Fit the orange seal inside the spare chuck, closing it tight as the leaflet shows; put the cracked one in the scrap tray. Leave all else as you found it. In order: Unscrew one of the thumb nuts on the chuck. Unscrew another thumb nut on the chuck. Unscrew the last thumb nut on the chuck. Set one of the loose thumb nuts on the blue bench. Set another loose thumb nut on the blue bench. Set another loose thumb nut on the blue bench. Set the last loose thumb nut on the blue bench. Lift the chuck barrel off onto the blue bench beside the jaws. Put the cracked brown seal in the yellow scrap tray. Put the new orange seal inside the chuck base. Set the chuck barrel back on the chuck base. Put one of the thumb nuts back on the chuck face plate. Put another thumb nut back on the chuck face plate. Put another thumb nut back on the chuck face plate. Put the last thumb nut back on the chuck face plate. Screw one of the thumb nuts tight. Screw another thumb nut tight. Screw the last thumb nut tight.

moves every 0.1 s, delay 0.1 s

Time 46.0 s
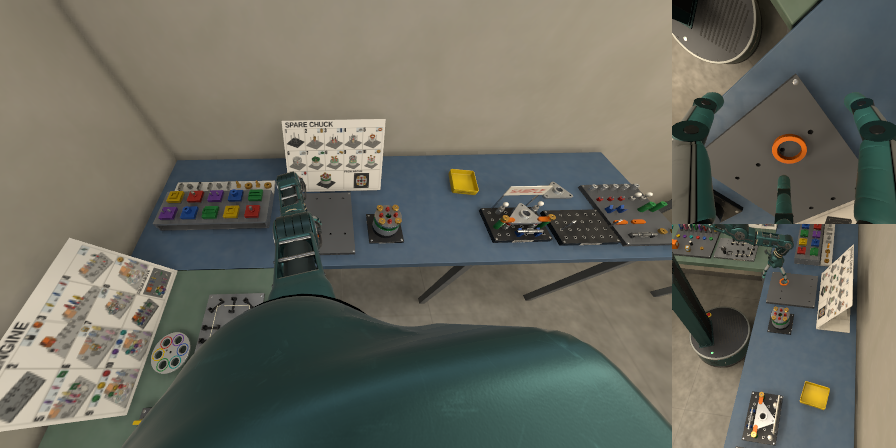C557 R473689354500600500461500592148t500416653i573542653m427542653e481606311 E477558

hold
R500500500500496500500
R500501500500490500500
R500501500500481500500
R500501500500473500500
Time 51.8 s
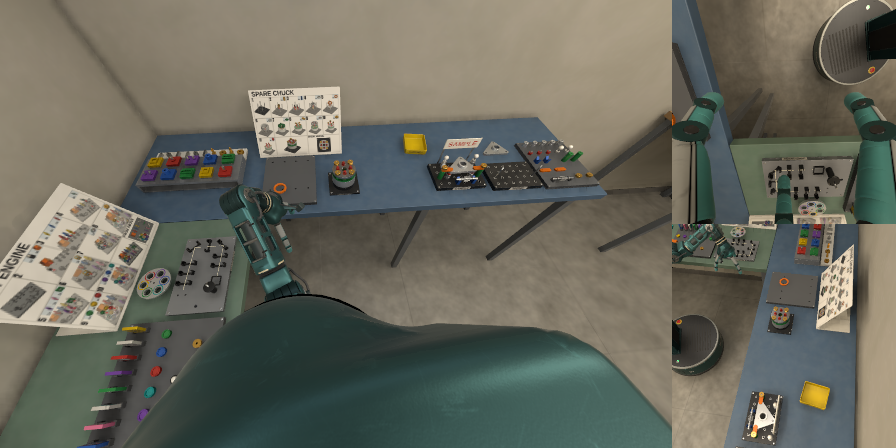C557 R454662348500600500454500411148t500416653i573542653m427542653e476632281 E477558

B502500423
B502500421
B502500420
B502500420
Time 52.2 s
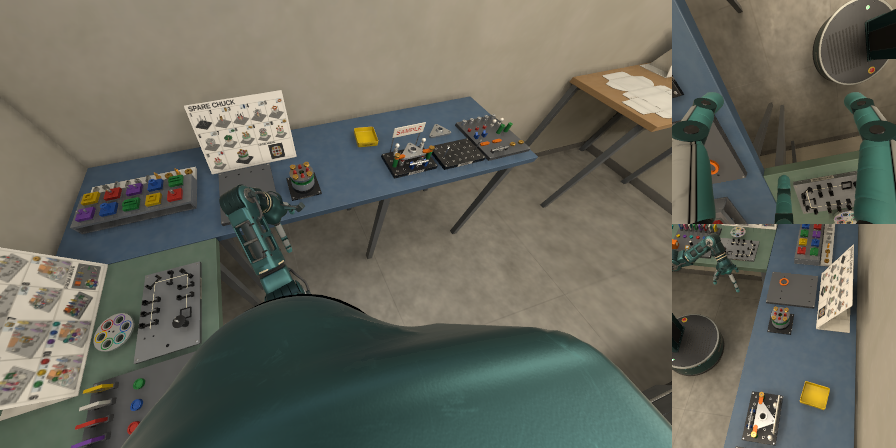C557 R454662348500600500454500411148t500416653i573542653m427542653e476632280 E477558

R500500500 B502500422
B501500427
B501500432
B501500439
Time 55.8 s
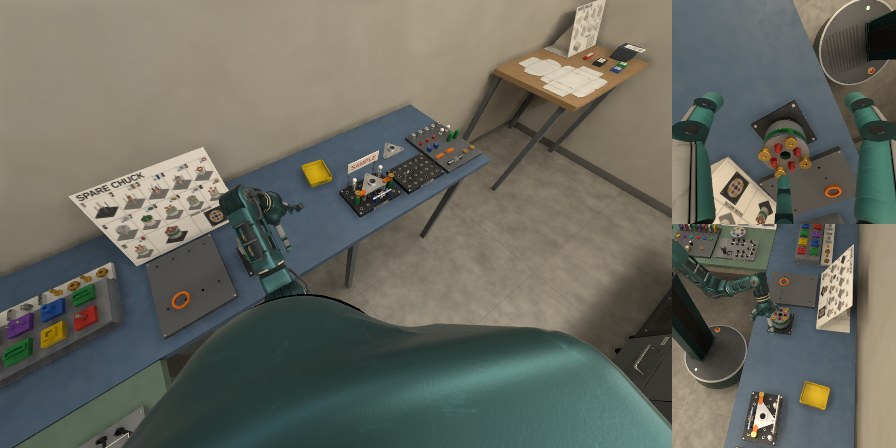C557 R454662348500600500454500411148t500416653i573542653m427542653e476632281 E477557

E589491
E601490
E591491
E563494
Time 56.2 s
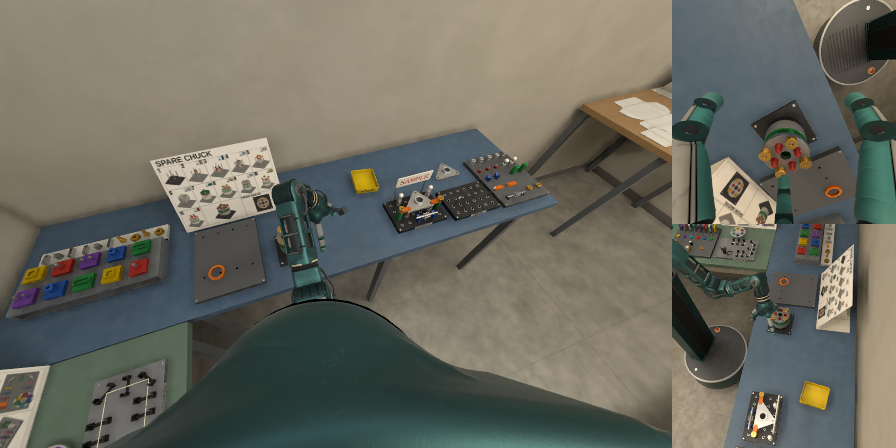C556 R493663357500600500429500429148t500416653i573542653m427542653e493632286 E495556

hold
hold
hold
hold
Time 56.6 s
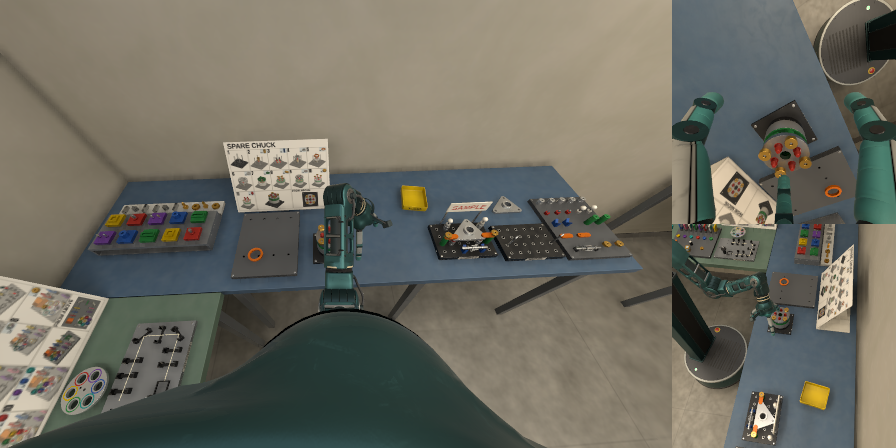C554 R520663356500600500416500446148t500416653i573542653m427542653e505633286 E508554

hold
hold
R495502508500496500500
R490505518500491500500
R485508529500487500500
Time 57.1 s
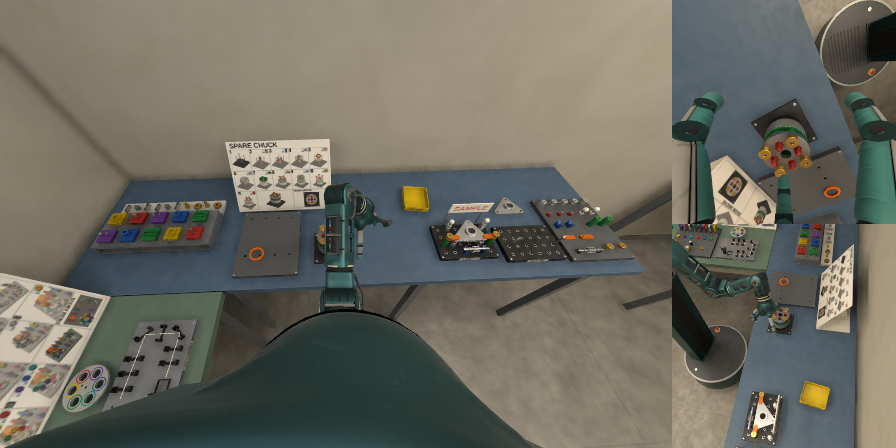C554 R519664359500600500418500443148t500416653i573542653m427542653e505632287 E508554

R482509535500484500500
R483508530500486500500
R488505521501490500500
R494502510501495501500
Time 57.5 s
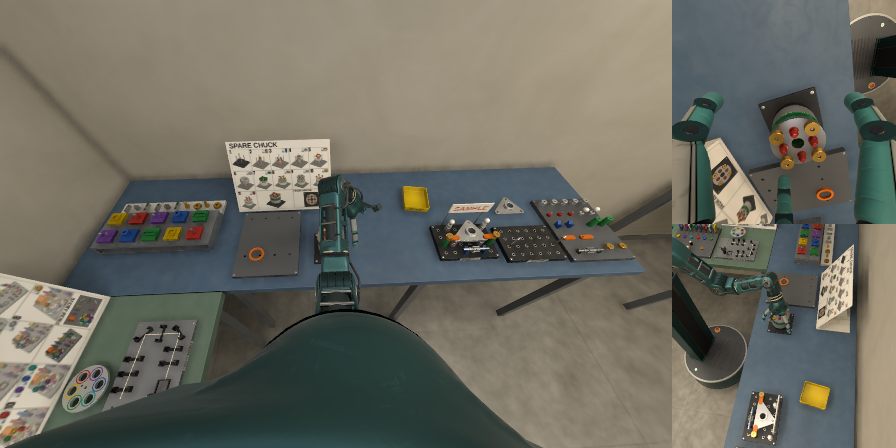C554 R512667371500600499431499428148t500416653i573542653m427542653e503627294 E508554

hold
hold
hold
hold
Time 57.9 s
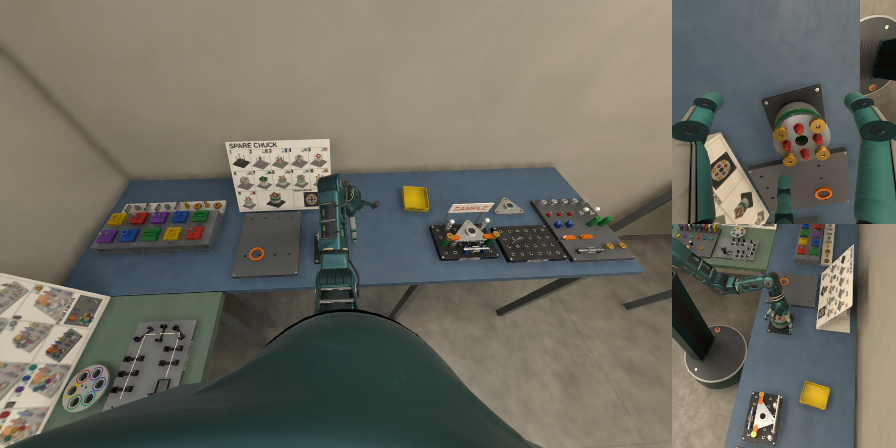C554 R511668373499600500433500426148t500416653i573542653m427542653e503626296 E508554

Rt500506503i497499501m503499501
Rt500535510i487492506m513492506
R500500500t500567508i467481510m533481510
Rt500590491i451472508m549472508
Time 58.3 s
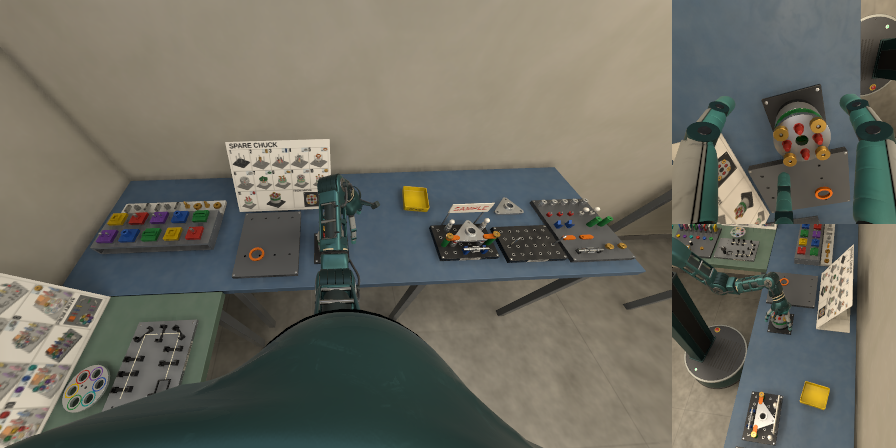C554 R512668372499600500433500426126t500438660i566538656m434538656e503626295 E508554

Rt500583474i459477504m541477504
Rt500551476i476486500m524486500
Ri492495500m508495500
Rt500504497i497498499m503498499
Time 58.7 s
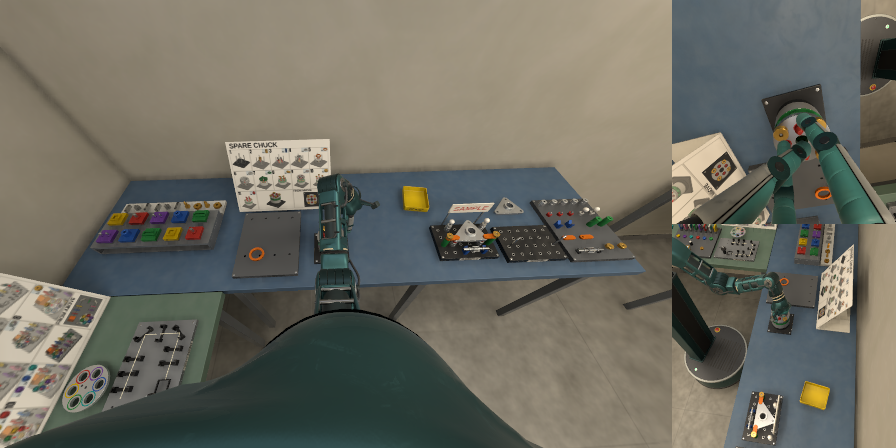C554 R512668373499600500433500426037t500530639i522513663m478513663e503626296 E508554

Rt500493505i492495492m508495492
Rt500481511i492495476m508495476
Rt500473514i497498458m503498458
Rt500476510i504502463m496502463
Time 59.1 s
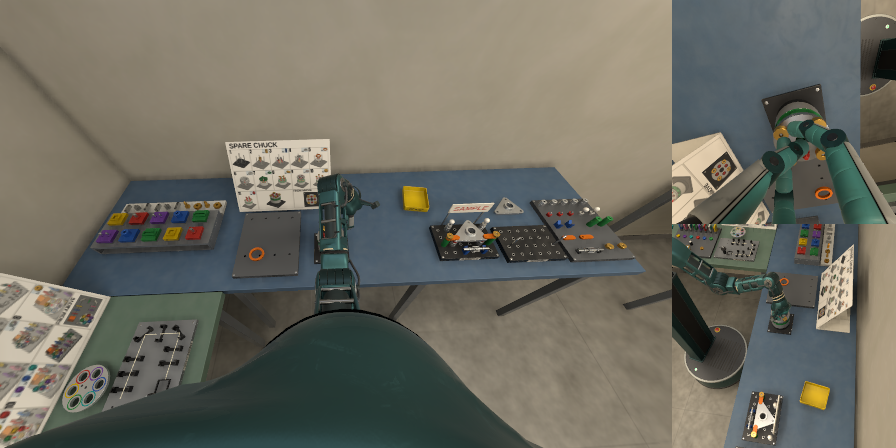C554 R511668373499600500433500426013t500521645i510506647m490506647e503626296 E508554

Rt500480509
Rt500487505i502501486m498501486
Rt500496501
Ri502501497m498501497
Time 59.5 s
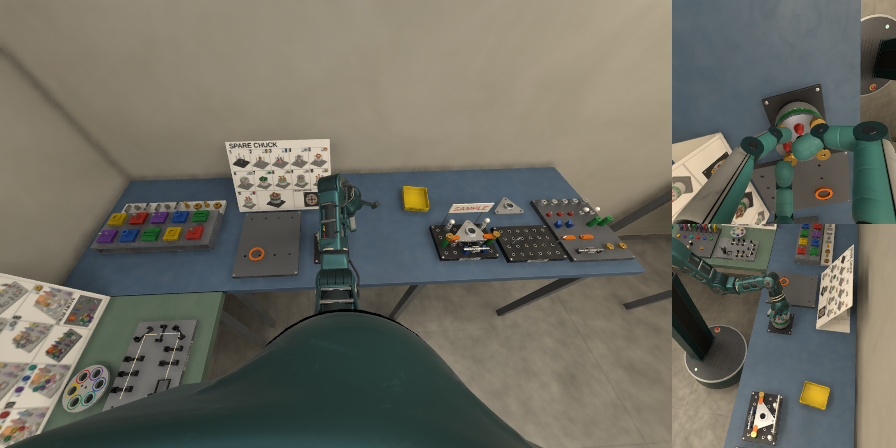C554 R512668373499600500433500426009t500502652i516509615m484509615e503626296 E508554

R499503500
R499509499500499499500t500499500
R498514498
R498517499
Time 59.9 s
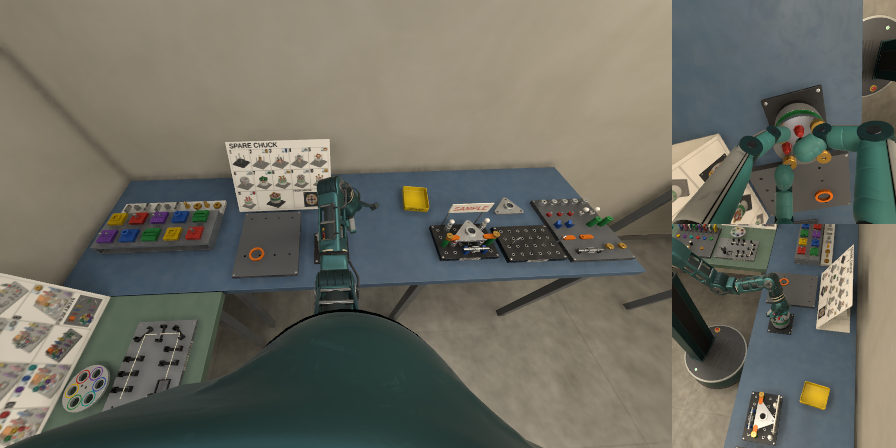C554 R511670372500600500433500425010t500500652i517510613m483510613e503627295 E508554

R499517500
R500514500
R500509500
hold
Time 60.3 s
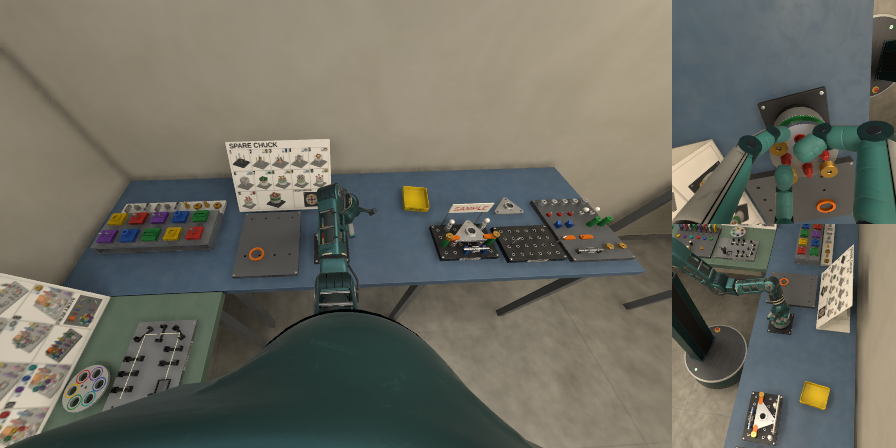C554 R511677372500600500433500425010t500500652i517510613m483510613e502628294 E508554

R500501500
hold
hold
R493500504
R487501509
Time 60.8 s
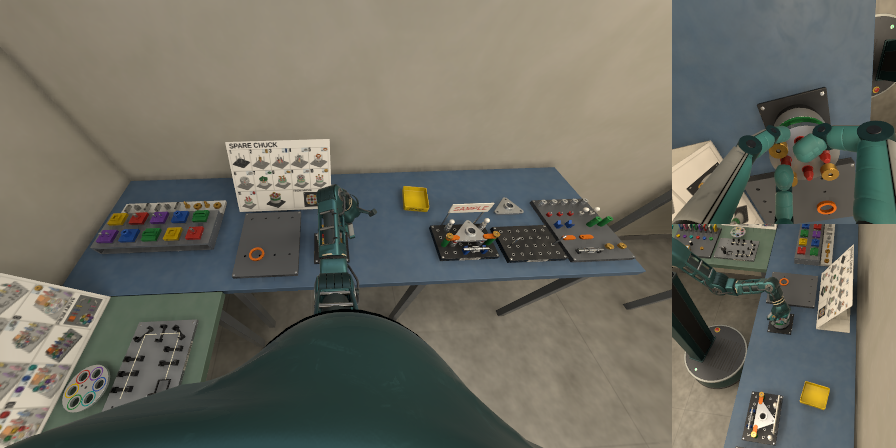C554 R511677372500600500433500426010t500500652i517510613m483510613e502628294 E508554

R488501511
R489500513
R487500512501500501500t500503499
R484501511
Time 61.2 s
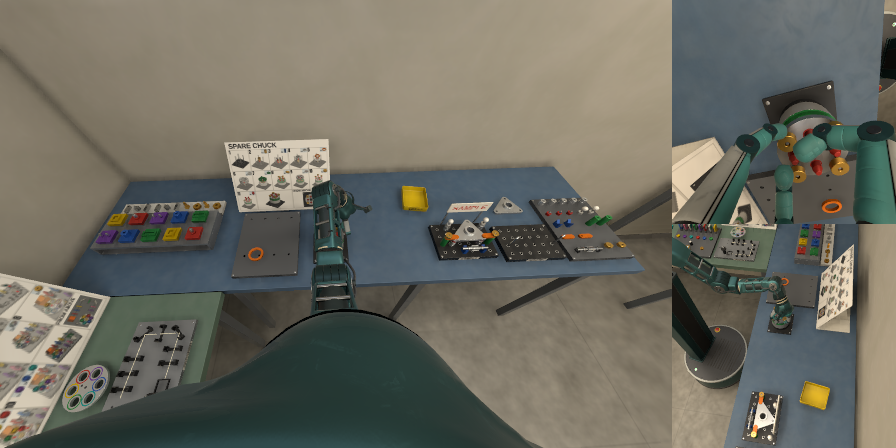C554 R506677377501600500433500426013t500495655i517510613m483510613e499625298 E508554

R486500515t500507497
R495499517t500509496
R518497505t500504498
R534497488t500500499
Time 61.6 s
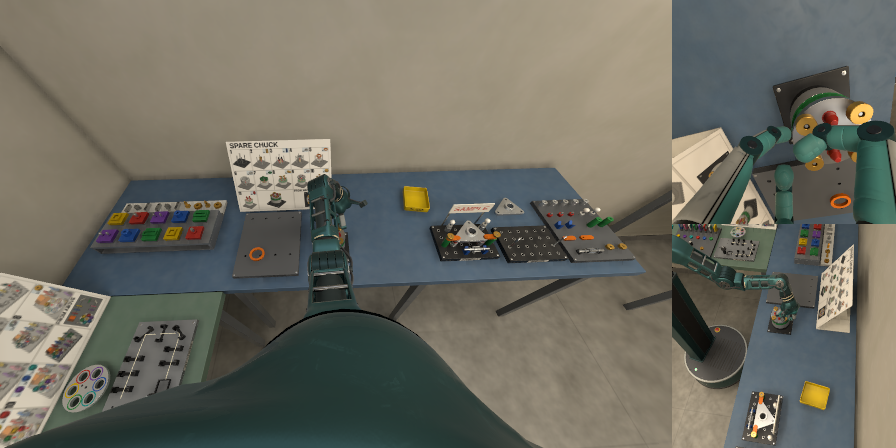C554 R505677382501600500433500426011t500502652i517510613m483510613e500619303 E508554

R523500474t500498501
R501501471t500498501
R486501485
R482501502
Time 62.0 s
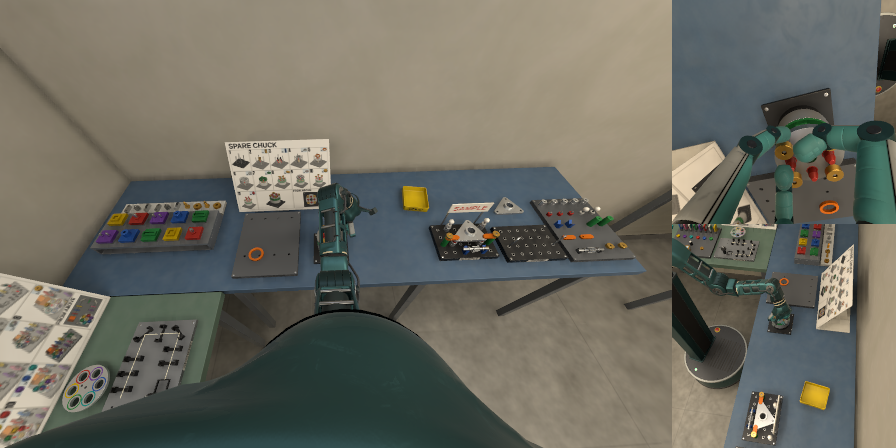C554 R510677373500600501433500426010t500500653i517510613m483510613e502627295 E508554

R487502511
R490501514
R487501514
R483501512t500505498
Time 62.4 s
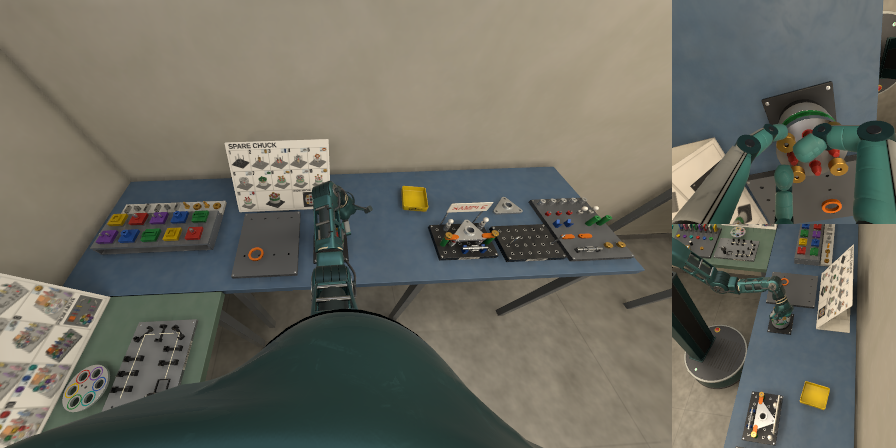C554 R507677377501600500433500426013t500495655i517510613m483510613e499625298 E508554

R485501516t500507497
R493499518t500508496
R517497506
R535497488t500499500
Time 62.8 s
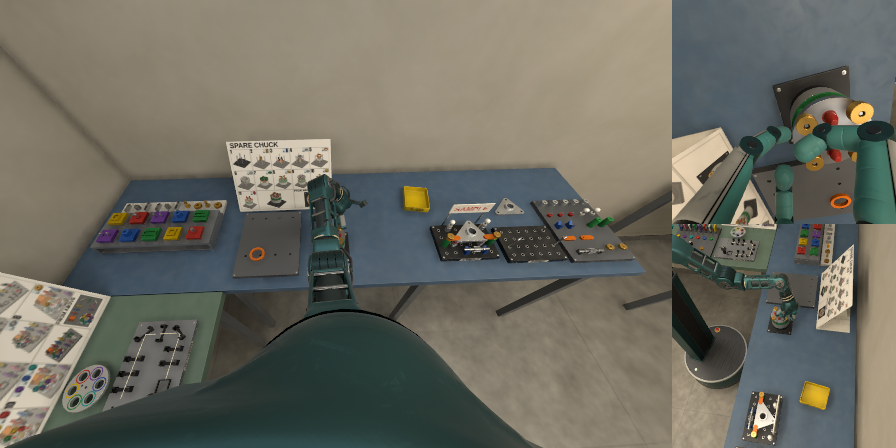C554 R505677383501600500433500426011t500502652i517510613m483510613e500619303 E508554

R524500474
R501500471
R486501485
R482502502
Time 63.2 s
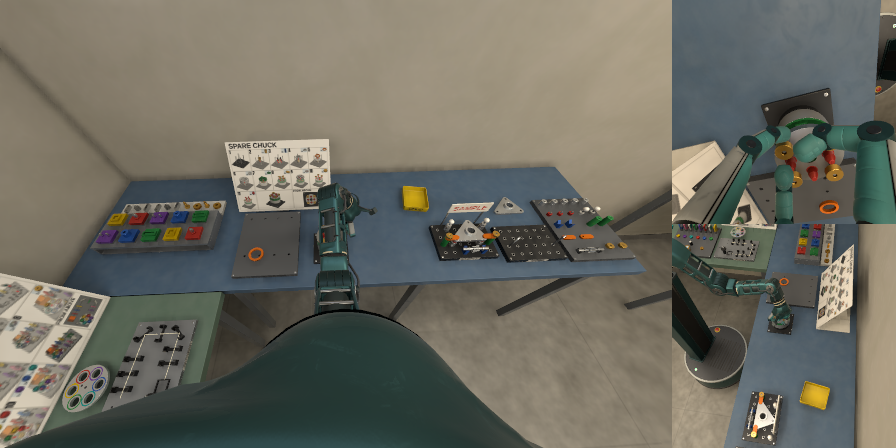C554 R510677373500600501433500426010t500500652i517510613m483510613e501627295 E508554

R487502511
R490501514
R487501514
R483501512t500505498
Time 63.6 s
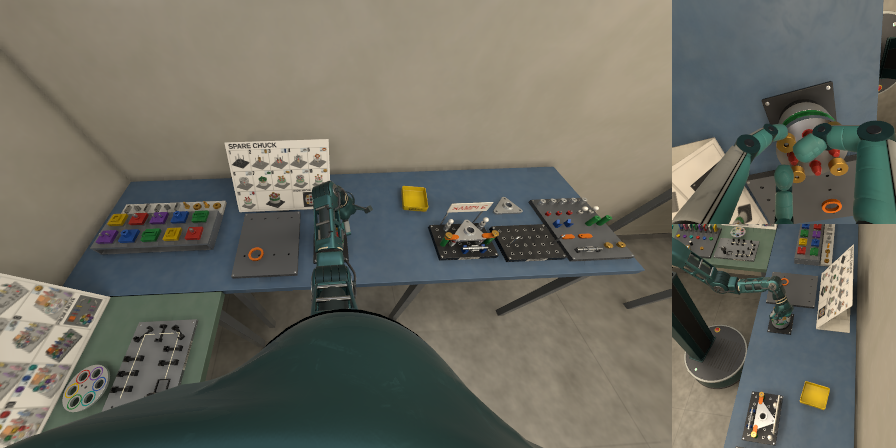C554 R507677377501600500433500426013t500495655i517510613m483510613e499625298 E508554

R485500516
R493499518t500508497
R517497505t500504498
R535498488t500500499
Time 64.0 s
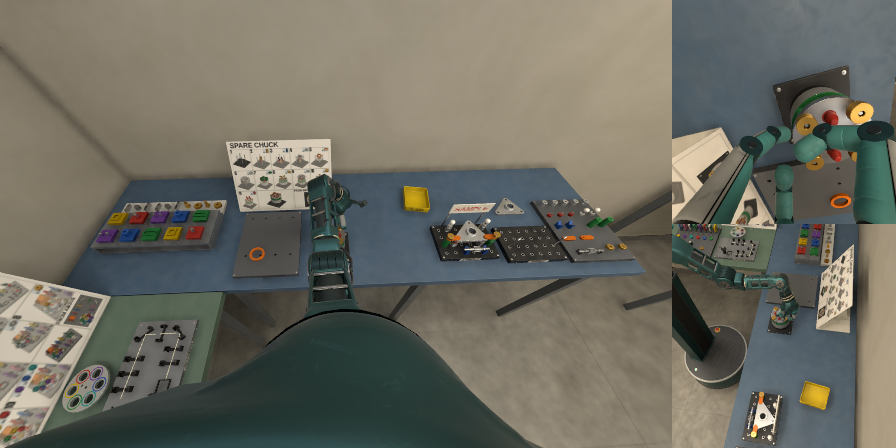C554 R505677382501600500433500426011t500501652i517510613m483510613e500619303 E508554

R524500475t500498500
R501500472
R486501484t500499501
R482502502
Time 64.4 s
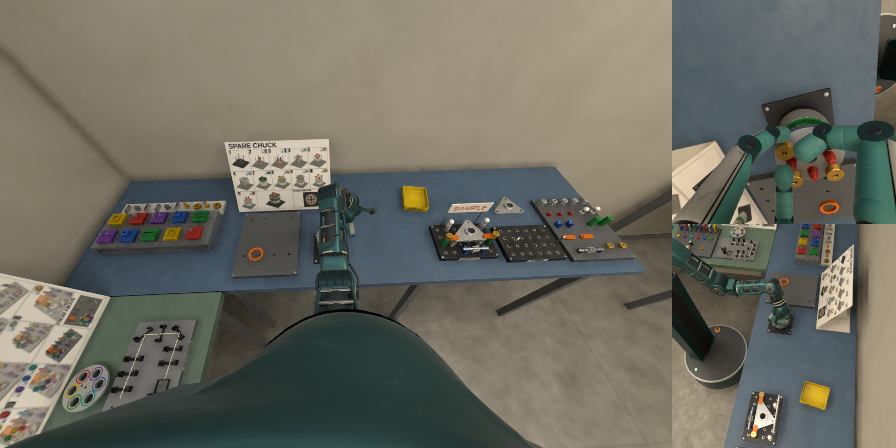C554 R510677373500600501433500426010t500500652i517510613m483510613e501627295 E508554

R486502511
R490501514
R487501514t500502499
R484501512t500505497
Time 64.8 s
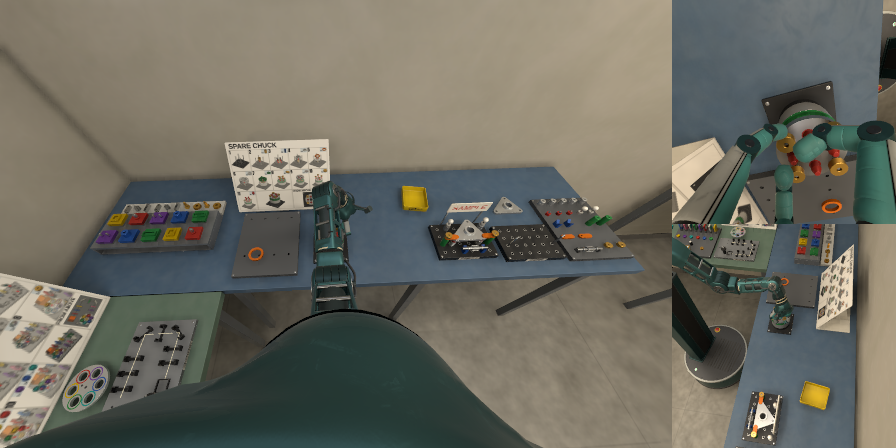C554 R506677377501600500433500426013t500495655i517510613m483510613e499625298 E508554

R485500516t500507497
R493499518t500508496
R517497505t500504498
R535497488t500499500
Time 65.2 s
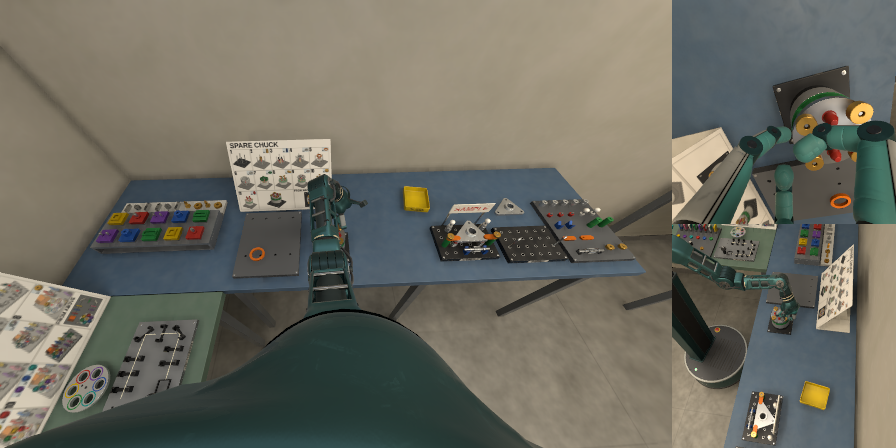C554 R505677382501600500433500426011t500502652i517510613m483510613e500619303 E508554

R524500475
R502501471
R493501480
R494500493
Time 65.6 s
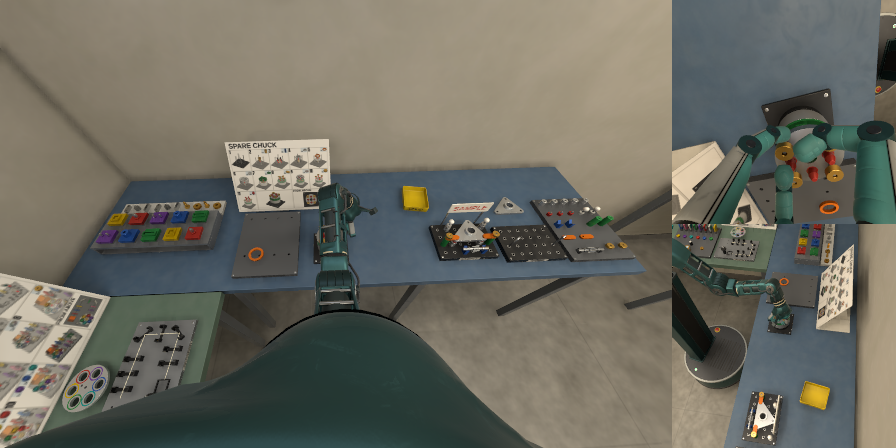C554 R511677373500600501433500426010t500500652i517510613m483510613e502627295 E508554

R497500500
hold
hold
hold
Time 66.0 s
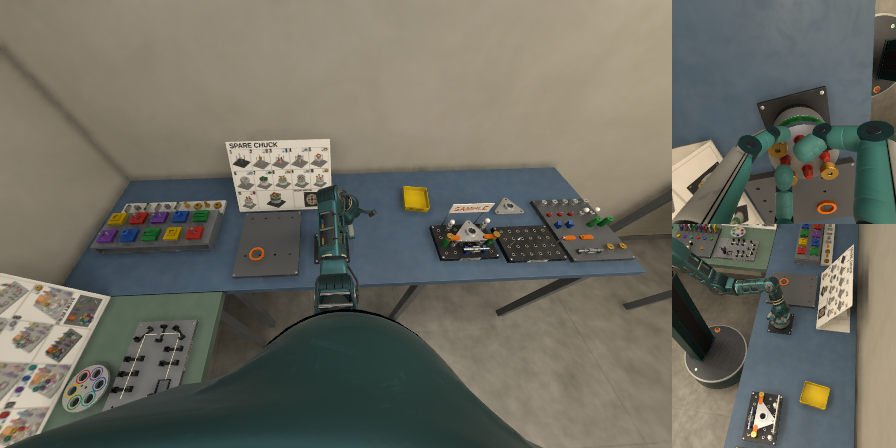C554 R511677372500600500433500426010t500500652i517510613m483510613e502628293 E508554

hold
R500500500
hold
hold
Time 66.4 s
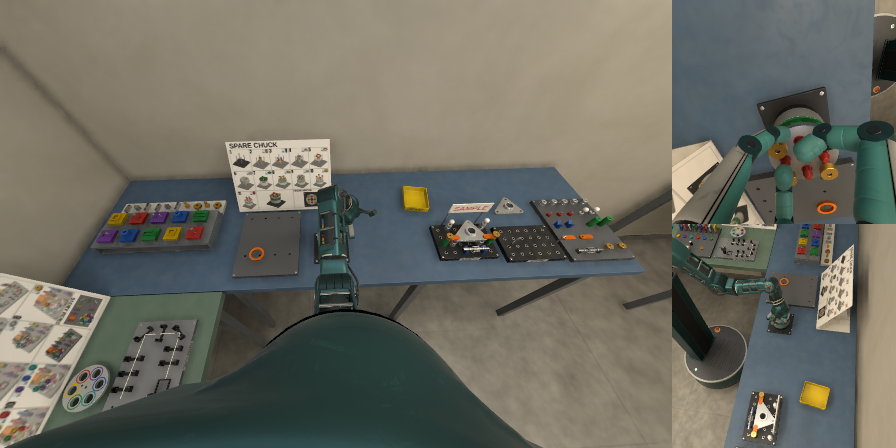C554 R511677372500600500433500426010t500500652i517510613m483510613e503628293 E508554

R494500505
R487501509
R488501511
R490500512
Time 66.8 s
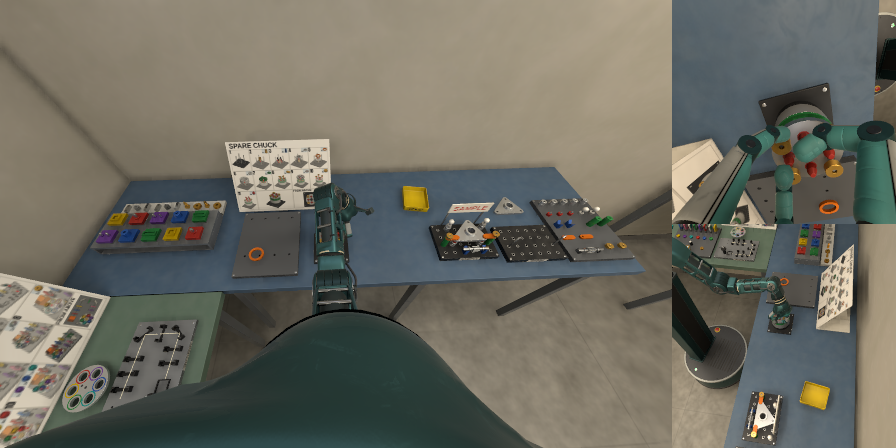C554 R508678374501600499433500426010t500499652i517510613m483510613e501627295 E508554

R487500512
R484501511
R486501516
R495499518t500507497
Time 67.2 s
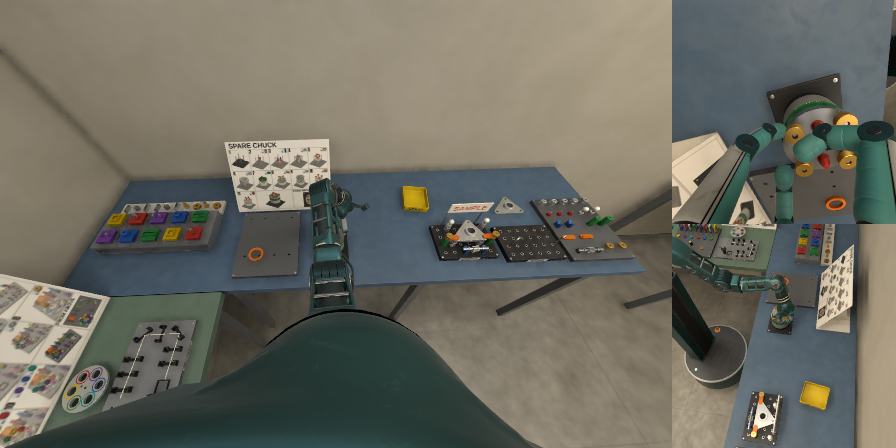C554 R504678379500600500433500426013t500495654i517510613m483510613e499623299 E508554

R518497505
R534498487t500501500
R522500474
R501500472
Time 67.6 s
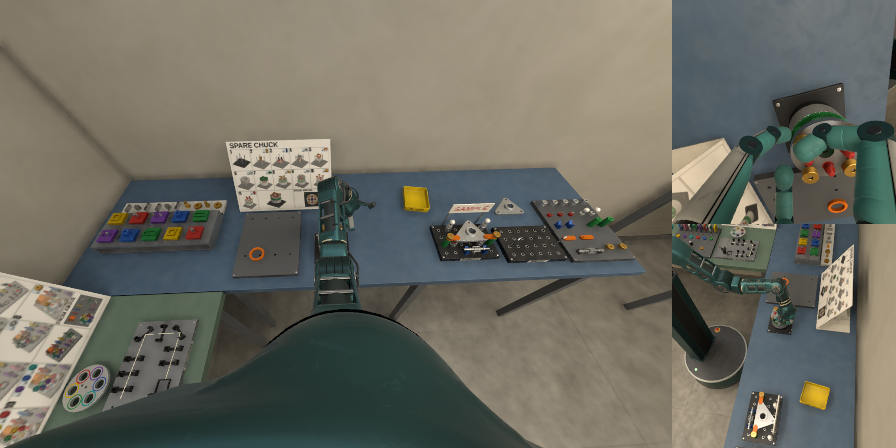C554 R512677379500600500433500426010t500501652i517510613m483510613e502622301 E508554

R486501485t500499500
R482502502
R487502511499500500500
R491501514
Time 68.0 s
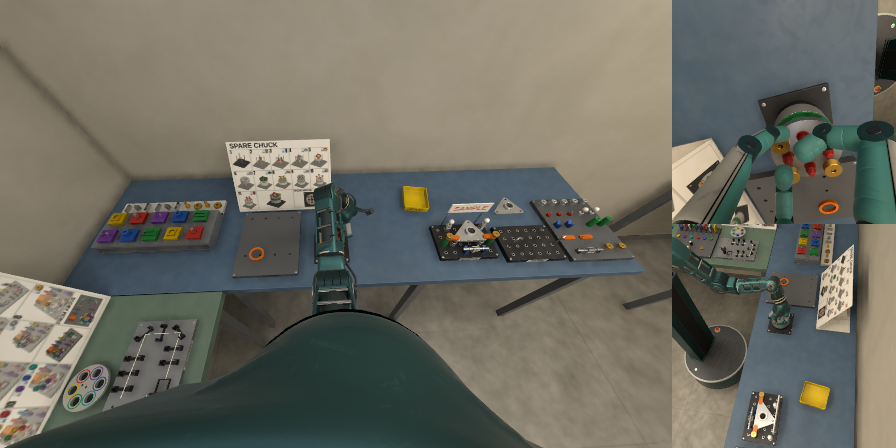C554 R509677374501600500433501426010t500499653i517510613m483510613e501627296 E508554

R488501513t500502500
R484501511
R485500516t500506497
R494499518t500508496
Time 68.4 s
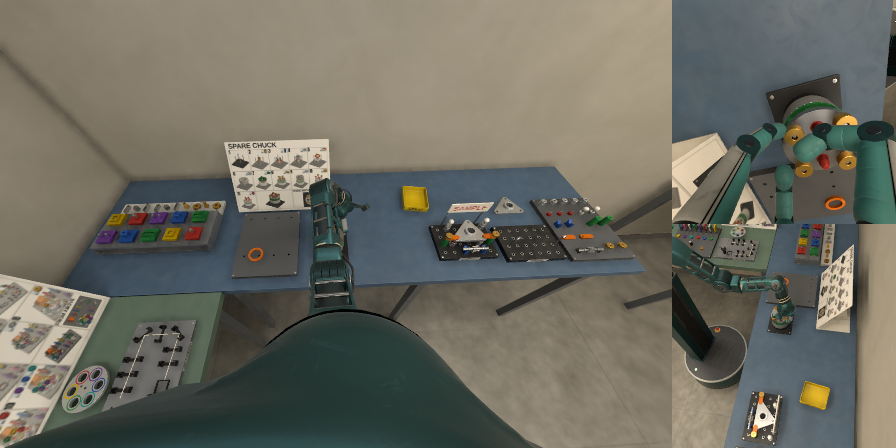C554 R504678378500600500433500426013t500495655i517510613m483510613e499623299 E508554

R517497506
R535498488t500501500
R523500475t500499501
R501500471t500498501
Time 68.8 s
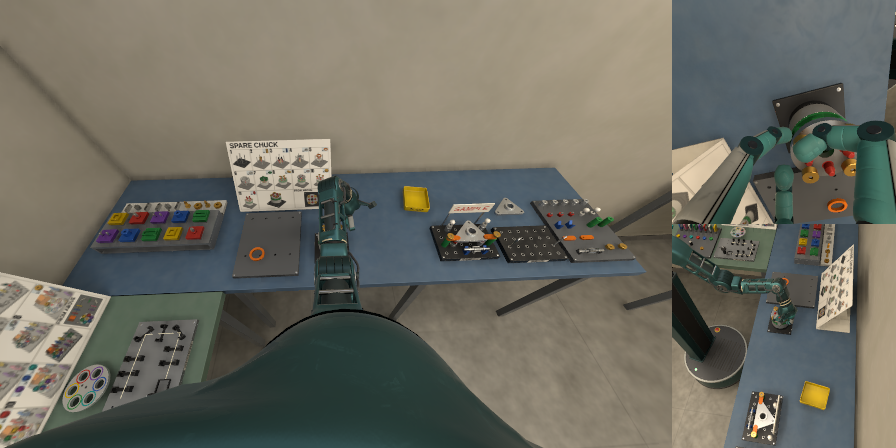C554 R513677379500600500433500426011t500502652i517510613m483510613e502622301 E508554

R486501484
R482502502
R486501512
R491501514
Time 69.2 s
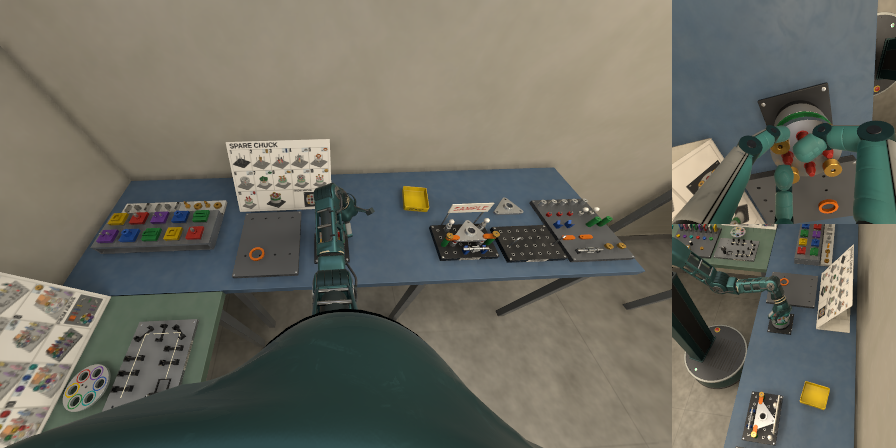C554 R509677374501600499433500426010t500499653i517510613m483510613e502627296 E508554

R488501514
R484501511t500505497
R485500516t500506497
R493499518t500508496
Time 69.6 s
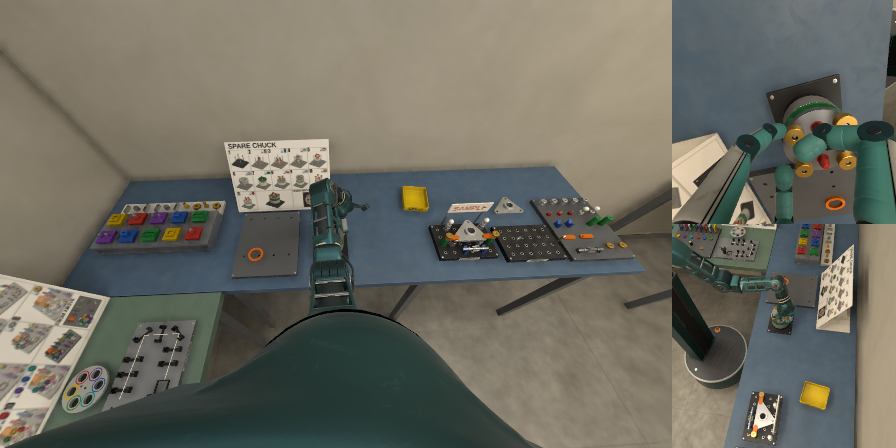C554 R504678378500600500433500426013t500496655i517510613m483510613e499623299 E508554

R517497505t500504498
R535497488t500499500
R523500475t500498501
R501501471
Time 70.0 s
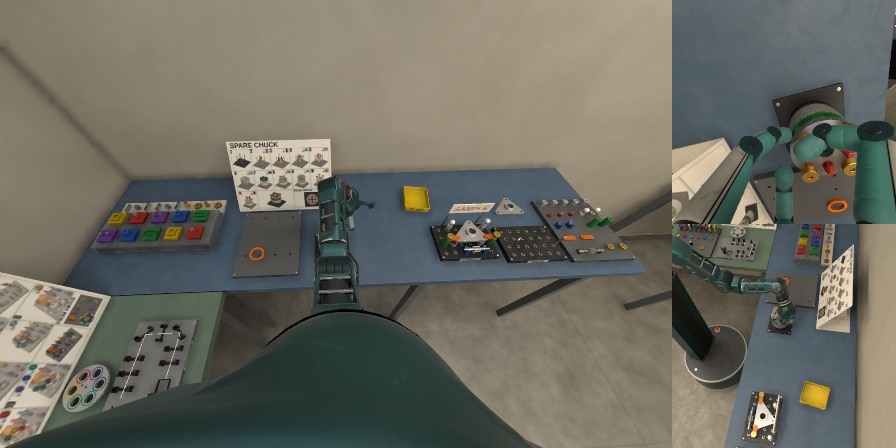C554 R512677379500600500433500426010t500501652i517510613m483510613e502622301 E508554

R486501485
R482501502
R487501511
R491501514
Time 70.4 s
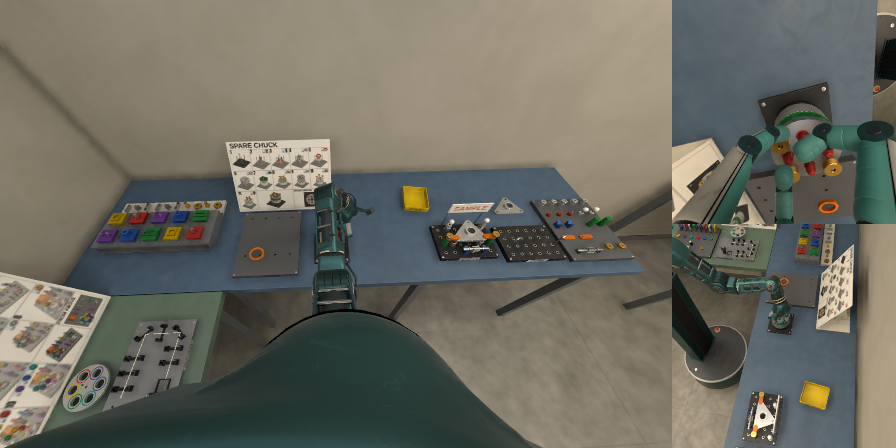C554 R509677374501600499433500426010t500499653i517510613m483510613e502627296 E508554

R487501514
R484502512t500504498
R485501516t500506497
R493499518t500507497
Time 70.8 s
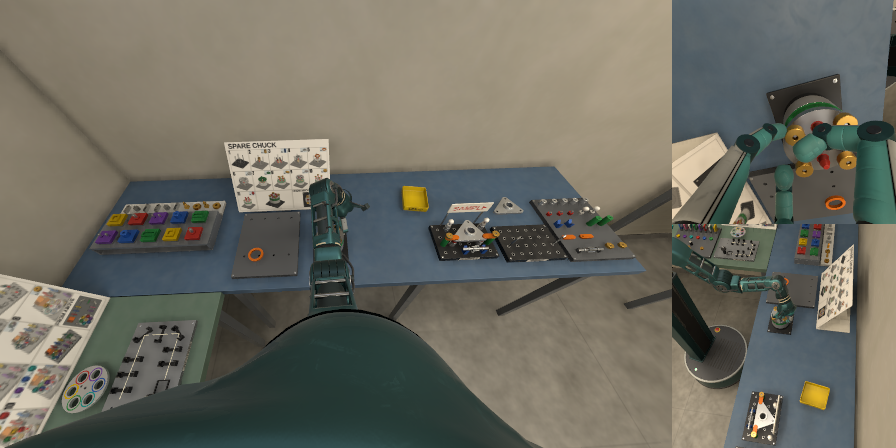C554 R504678379500600500433500426012t500496654i517510613m483510613e499623299 E508554

R517497505
R535497488t500500501
R524499475t500499500
R502500471t500499500
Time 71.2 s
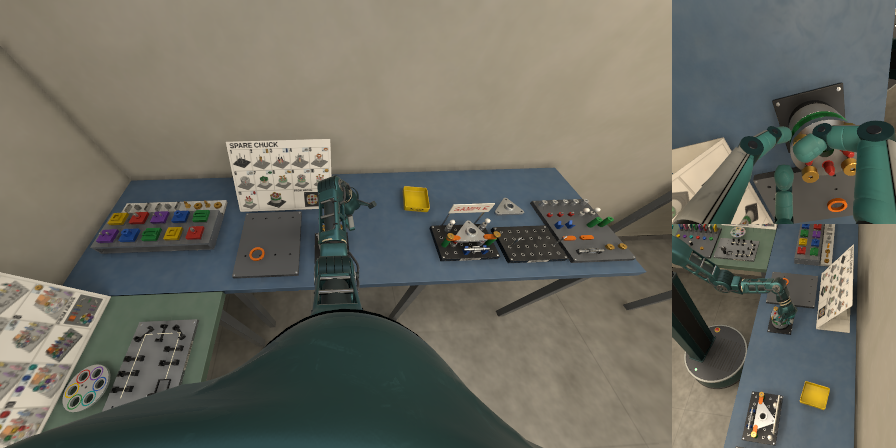C554 R512677379500600500433500426010t500501653i517510613m483510613e502622301 E508554

R493501479
R494501493
hold
hold
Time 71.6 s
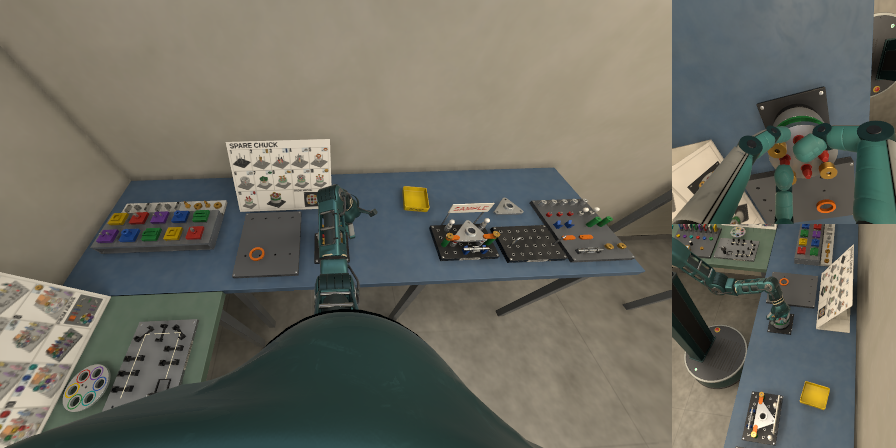C554 R511677372500600500433500426010t500500652i517510613m483510613e503628294 E508554

hold
hold
R492500504
R486501509
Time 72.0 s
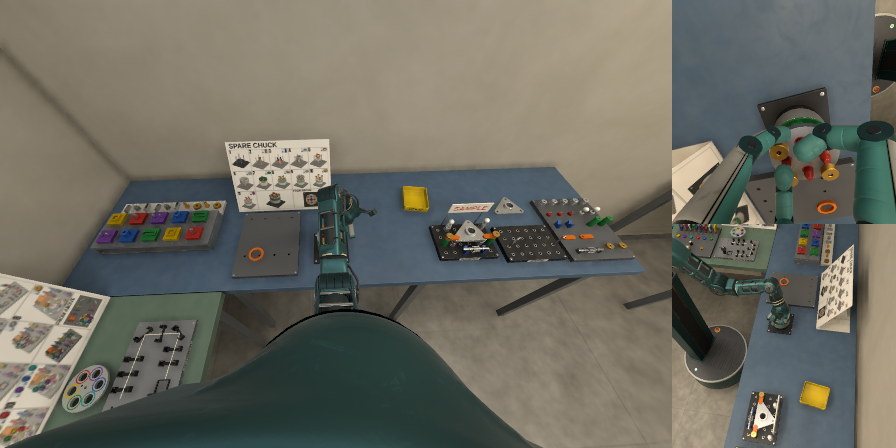C554 R510677372500600500433500426010t500500652i517510613m483510613e502628294 E508554

R488501511
R490500513
R487500513
R484501511
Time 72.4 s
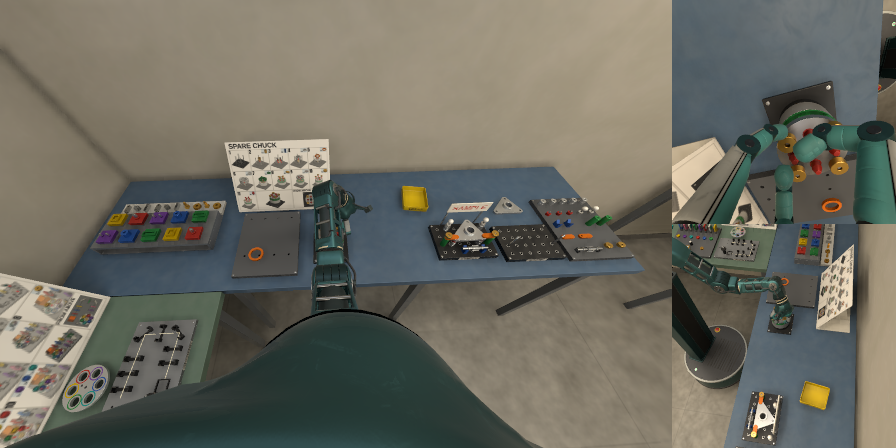C554 R507677377500600500433500426013t500496655i517510613m483510613e499625298 E508554

R486501515t500506497
R494499517t500507497
R517497505
R535498488t500501500
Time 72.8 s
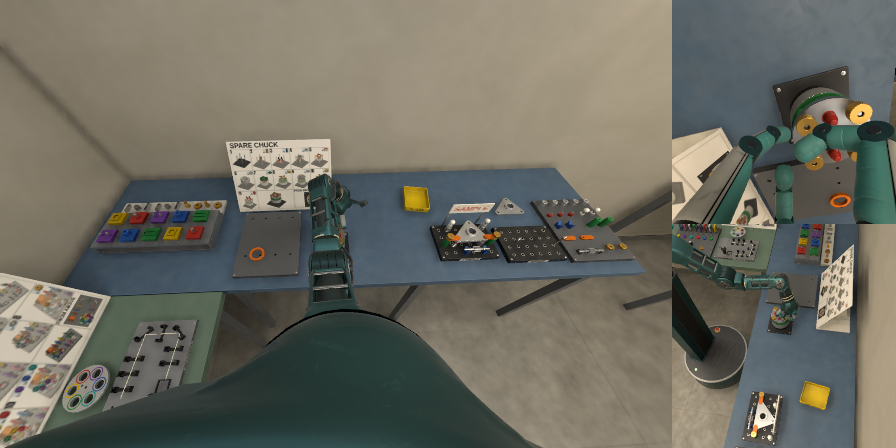C554 R505677382500600500433500426010t500501652i517510613m483510613e500619303 E508554

R524500475t500499500
R501500471
R486501484
R482502502
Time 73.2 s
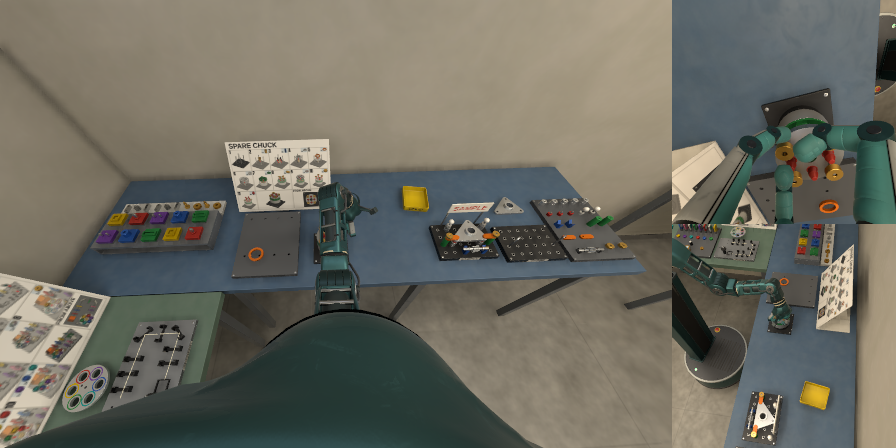C554 R510677373500600500433500426010t500501652i517510613m483510613e502627295 E508554

R486501512
R491501514
R487501514
R483501512
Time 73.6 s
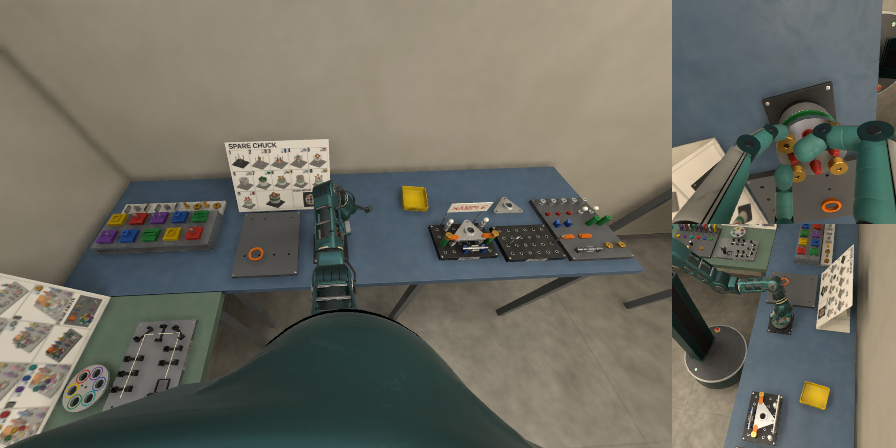C554 R507677377500600500433500426012t500496654i517510613m483510613e499625298 E508554

R484500516t500505498
R493499518
R518497505t500503499
R535498488
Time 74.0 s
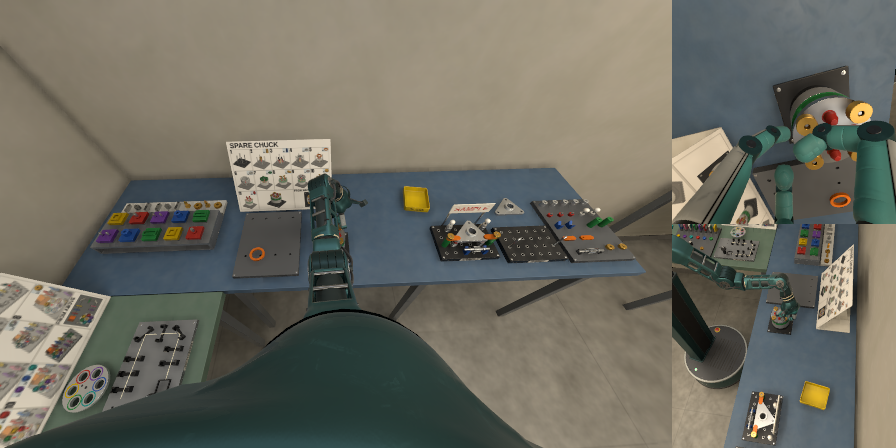C554 R505677383500600500433500426010t500500652i517510613m483510613e500619303 E508554

R523500475t500499500
R501500471t500499500
R486501484
R482502502
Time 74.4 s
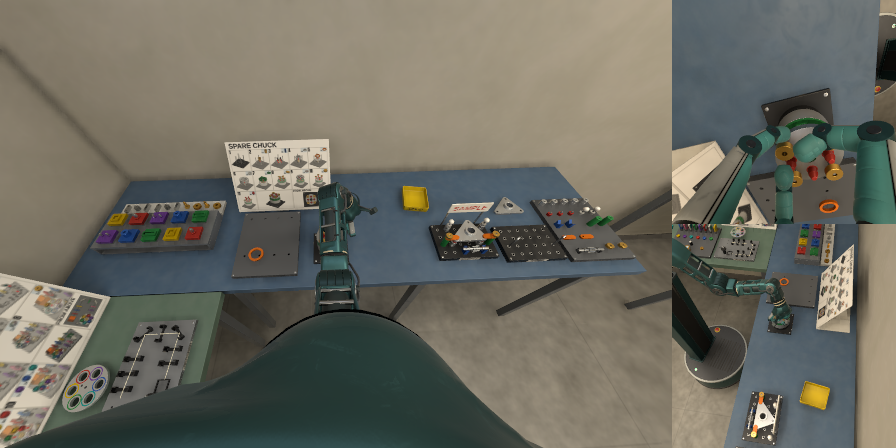C554 R510677373500600500433500426010t500500652i517510613m483510613e502627295 E508554

R487501512
R491501514
R488501514
R484501511t500505498
